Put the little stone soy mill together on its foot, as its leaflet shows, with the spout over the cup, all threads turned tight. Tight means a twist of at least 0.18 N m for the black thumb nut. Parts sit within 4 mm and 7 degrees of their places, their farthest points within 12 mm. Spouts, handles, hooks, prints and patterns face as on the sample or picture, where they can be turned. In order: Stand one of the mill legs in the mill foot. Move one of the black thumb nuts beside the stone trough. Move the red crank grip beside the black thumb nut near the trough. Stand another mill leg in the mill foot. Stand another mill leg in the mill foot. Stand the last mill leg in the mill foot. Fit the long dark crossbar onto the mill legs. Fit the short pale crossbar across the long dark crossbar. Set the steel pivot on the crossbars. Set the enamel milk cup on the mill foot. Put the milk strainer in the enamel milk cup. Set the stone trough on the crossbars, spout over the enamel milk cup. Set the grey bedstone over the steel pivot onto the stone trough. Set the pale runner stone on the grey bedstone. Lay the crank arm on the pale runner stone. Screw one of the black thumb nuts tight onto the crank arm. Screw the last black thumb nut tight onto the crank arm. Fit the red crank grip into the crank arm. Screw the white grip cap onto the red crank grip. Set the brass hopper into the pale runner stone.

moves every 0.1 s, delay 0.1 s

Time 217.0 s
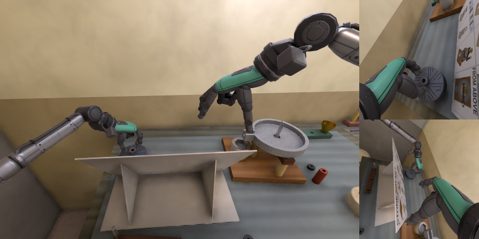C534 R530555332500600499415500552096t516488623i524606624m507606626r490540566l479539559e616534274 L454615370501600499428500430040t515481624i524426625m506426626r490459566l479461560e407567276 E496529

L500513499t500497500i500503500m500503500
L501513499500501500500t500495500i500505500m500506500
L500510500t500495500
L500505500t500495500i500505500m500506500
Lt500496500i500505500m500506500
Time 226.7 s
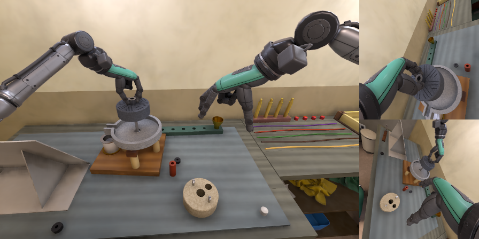C534 R530555332500600499415500552096t516488623i524606624m507606626r490540566l479539559e616534274 L460567377501600502428502431017t514467624i524435625m505436625r490457556l478458551e414546287 E496529

hold
hold
L500498498501500499500
L500501498502500498500
L499502498
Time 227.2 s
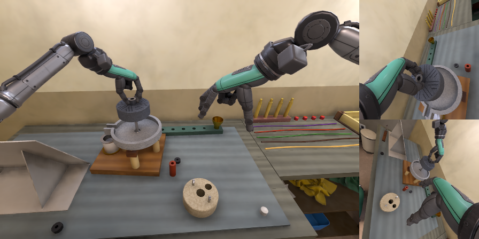C534 R530555332500600499415500552096t516488623i524606624m507606626r490540566l479539559e616534274 L460567377502600502428503431017t514467624i524435625m505436625r490457556l478458551e413546287 E496529

L500501498
L501502498500500500500
L501504498
L501506498t504469486m500518491
L500509499
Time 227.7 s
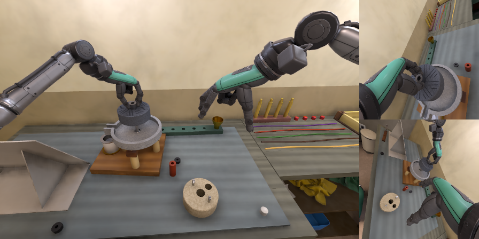C534 R530555332500600499415500552096t516488623i524606624m507606626r490540566l479539559e616534274 L460571377503600503428504431017t514467624i524435625m505436625r490457556l478458551e412549286 E496529

L500511499
L500513498
L500513498
L500513498
L501512499
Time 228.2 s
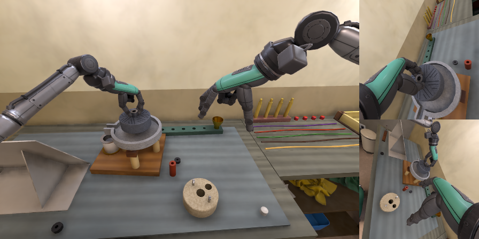C534 R530555332500600499415500552096t516488623i524606624m507606626r490540566l479539559e616534274 L460581377503600503428504431017t514467624i524435625m505436625r490457556l478458551e412553284 E496529

L501510499
L501508499
L501504499
L501500498
hold
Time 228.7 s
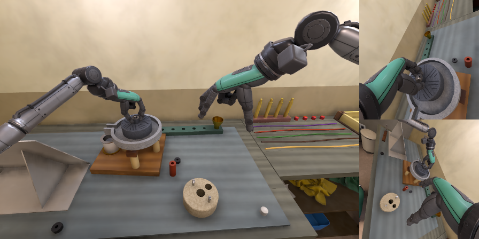C534 R530555332500600499415500552096t516488623i524606624m507606626r490540566l479539559e616534274 L460587377503600503428504431017t514467624i524435625m505436625r490457556l478458551e412556284 E496529

hold
hold
hold
R499506498 L500499499t502483494i498510497m501509496
R498514497500499500500 Lt499500500i500501500m500501500
R496527495500497500500 Lt500501500i500499500m500499500
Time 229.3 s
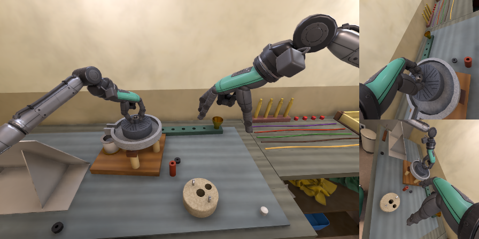C534 R530556332500600499415500552096t516488623i524606624m507606626r490540566l479539559e616534274 L460587377503600503428504431017t514467624i524435625m505436625r490457556l478458551e412556284 E496529

R493539494500496500500 L501498499t500501500i500499500m499498500
R491548494500496500500 L500493499t500501500i500498500
R491551493500496500500 L500486498t500502500i500497500m500498500
R491552493500496500500e500513499 L498476497500499500500t501511500i500492500m501492500r500501504l501502502
R491552493501496501500 L494469493500498500500t501505500i500498500m501496500l501502503
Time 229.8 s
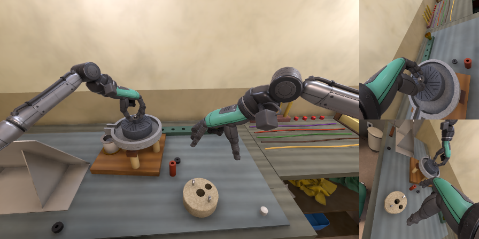C534 R526580329501600499411501546096t516488623i524606624m507606626r490540566l479539559e617541273 L460583377503600503428504431024t514471624i524431625m505432626r490457556l478458551e412555284 E496529

R491552493501496501500 L486470485499496501500t501508500i500494500m501493500r500503504l501503504e482487492
R491552493500496500500 L478477476499494501500t500505500i500495500r500501505l500501505
R491544494500496500500 L470483469499492500500i500496500
R492536495500497500500 L466489464499490500500i499500500r500500504l500500503
R495525497 L465492462498490501500i500502500
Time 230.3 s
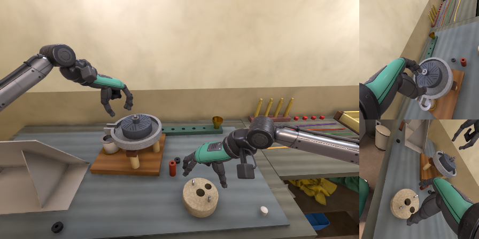C534 R522605326500600499408501540096t516488623i524606624m507606626r490540566l479539559e615549274 L450570366502600503435503424042t515481625i524423626m506424626r490459563l478461557e401551278 E496529

R497515498501499500500 L465492462498490501500r500500502l501500502
R499507499 L466492463498490500500r500500502
L467492465498490500500
L471493469498492501500
L476495475499494501500
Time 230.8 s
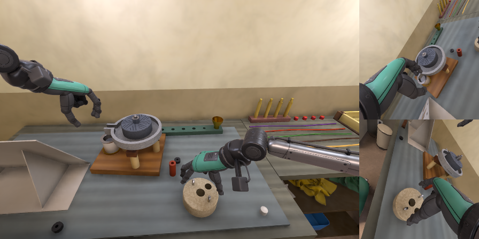C534 R521612325501600500408501538096t516488623i524606624m507606626r490540566l479539559e614552275 L434567349500600501449501414042t515481625i524425626m506424626r490460566l479461559e384550259 E496529

L484497483499495500500
L490498489
L496499495499499500500
hold
L500499500
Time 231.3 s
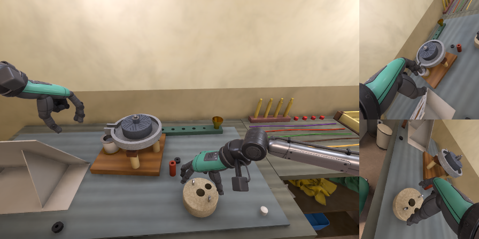C534 R521612325501600500408501538096t516488623i524606624m507606626r490540566l479539559e614552275 L426565340500600500456500410042t515481625i524425626m506424626r490460566l479461560e379547249 E496529

hold
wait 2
L500500501
L499500501
L499500501
hold
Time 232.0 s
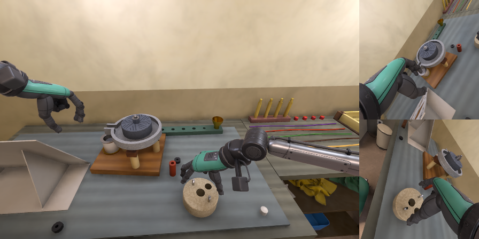C534 R521612325501600500408501538096t516488623i524606624m507606626r490540566l479539559e614552275 L426565340500600500456500410042t515481625i524425626m506424626r490460566l479461560e379547249 E496529

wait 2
Rt500499500i500502500
Rt500493497i499508496m499505497r500499505l500499501
Rt499485492i498515491m499513492r498509529l501498514
Rt500480487i498521486m498520487r495544548l497519540
Rt502482486i498519485m498519486r496579537l492562540
Ri499512489r497580510l488584511
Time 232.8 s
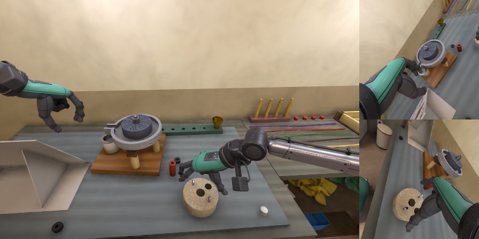C534 R521612325501600500408501538096t515474616i522618619m506618618r488548595l479538576e614552275 L426565341500600500456500410042t515481625i524425626m506424626r490460566l479461560e379547249 E496529

Rt500495495i500505494r501546494l493565488
Rt497499498m500502498r502518492l499529483
Rt498500499m500501499r502508495l501509491
R500504500t499505505i500495505m500495505r501499503l503498502
R500511501t500510508i500495504m500495504r500498503l502496504
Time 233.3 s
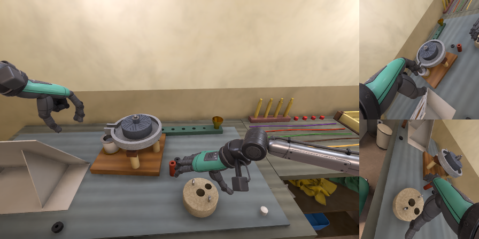C534 R521612325501600500408501538096t515464606i521629607m504630608r487627607l470622587e614552275 L426565341500600500456500410042t515481625i524425626m506424626r490460566l479461560e379547249 E496529

R500523501i500494505m500495505r500496504l501495505e497505502
R500536501499500501500t500503503i500494505m500494505r500495504l500499501e495509503
R500537500i500495504m500495504r500495504l500496503
R500525499t500499500i500494504m500494504r500495504l500495504
R500510500501500500500t500501501i500493505m500494504r500495504l500495504
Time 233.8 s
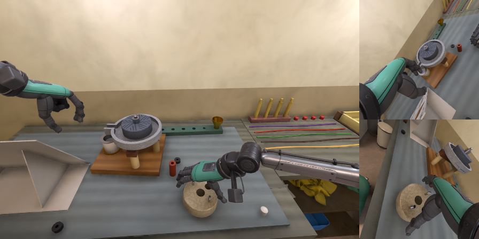C534 R521625326500600499408500538096t515472614i521621615m504622616r487622612l472614595e612556276 L426565341500600500456500410042t515481625i524425626m506424626r490460566l479461560e379547249 E496529

R500503500t500503502m500494504r500494504l499494504
Rt500504502i500495503m500495503r500494504l500492505
Rt500505502i500493504m500495503r500494503
Rt500505503i500497501m500495503r500494503l500495503
Rt500505503i500499501m500495503r500494503l500495502
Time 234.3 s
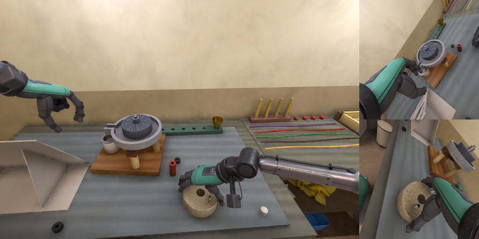C534 R521628326500600499408500538096t515476616i521614620m504614621r487613618l473600604e612557276 L426565341500600500456500410042t515481625i524425626m506424626r490460566l479461560e379547249 E496529

Ri500499500m500495503l500496502
Rm500495502r500496502
Rt500507503i500493503m500498500r500497501l499507497
Rt501523505i499485505m500493500
Rt501538505i499478506m500489501
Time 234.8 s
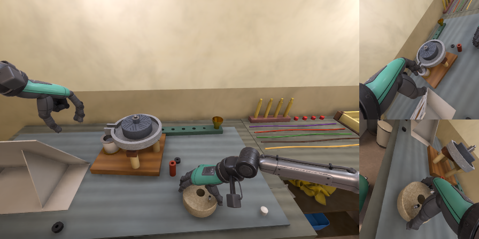C534 R521628326500600499408500538096t515481619i521614620m504610624r487607621l472597606e612557276 L426565341500600500456500410042t515481625i524425626m506424626r490460566l479461560e379547249 E496529

Rt501542504i499475506m500486502r500493502
Rt500538503i499474506m500483502r501493502l500502499
Rm500482502r501492502
Rr501491502
R497500501t499537502l500499500
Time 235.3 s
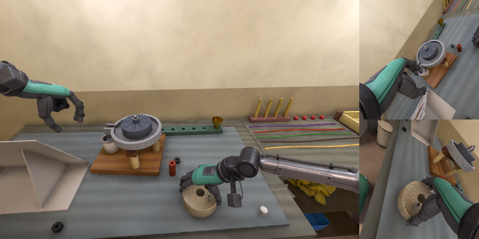C534 R521627326500600499408501538096t516487622i521612620m504612623r487607621l472603603e612557276 L426565341500600500456500410042t515481625i524425626m506424626r490460566l479461560e379547249 E496529

R497497501
R496494502500501501500t499537502l500501500
R496490502t498536502i499473507m501481502l500503498
R492480505501502501500
R487466511502504501500t495535502
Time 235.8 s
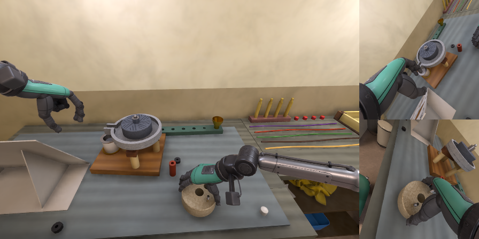C534 R520626326501600498408502539096t517487622i521613620m504612623r487608621l472603603e611556276 L426565341500600500456500410042t515481625i524425626m506424626r490460566l479461560e379547249 E496529

R480456517501507501500
R475450521501508501500
R472451524500509500500
R471453525500510500500t494534502i499472507r502490502l500501500e475485525
R471455525501510500500e473484524
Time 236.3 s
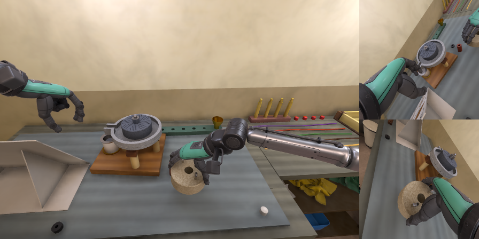C534 R510607335500600499413501549096t517487622i521614620m504612623r487608621l472605602e605552284 L426565341500600500456500410042t515481625i524425626m506424626r490460566l479461560e379547249 E496529

R471455525501510501500e471484523
R470457526501510501500t494533502m501480502l500498501e468484522
R469459526501510500500e464483521
R467460528501511500500e461481519
R466463529501512500500e457482517
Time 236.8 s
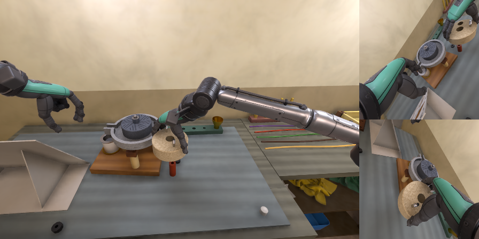C534 R494586349500600498424501565096t514487622i522613620m504612623r487608621l472604602e588544296 L426565341500600500456500410042t515481625i524425626m506424626r490460566l479461560e379547249 E496529

R465466530501512501500i498472507l500501499e454483514
R464468531501512501500e449481511
R462474532501513500500e443482507
R460482534501513500500e436486502
R463494532501512500500t497532502r502489503l500501500e437491496
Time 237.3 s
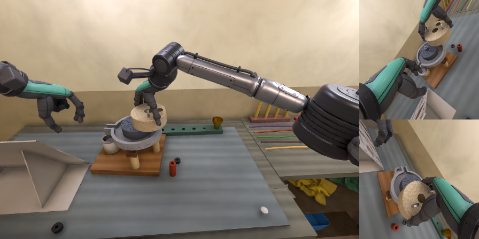C534 R477572364499600498438501578096t514487622i522613620m504612623r487608621l472604602e562535303 L426565341500600500456500410042t515481625i524425626m506424626r490460566l479461560e379547249 E496529

R470505526502510500500e446493492
R480511518502507500500e460497491
R490510510502504500500t497531502r502488503l500498501e476501494
R498506505502502500500e490502498
Re499501500
